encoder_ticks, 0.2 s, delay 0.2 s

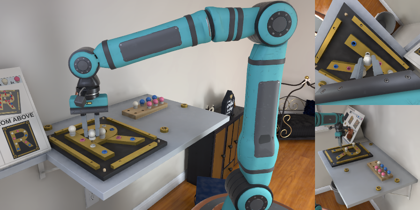R joints -37 -3 110 0 74 82, 502 331 79, 0 0 -100, 71 70 0, 24. Camera -68 849 437, 50 -80 -33, -85 -53 1
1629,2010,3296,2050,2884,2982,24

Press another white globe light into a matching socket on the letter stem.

1631,2013,3304,2049,2876,2975,0
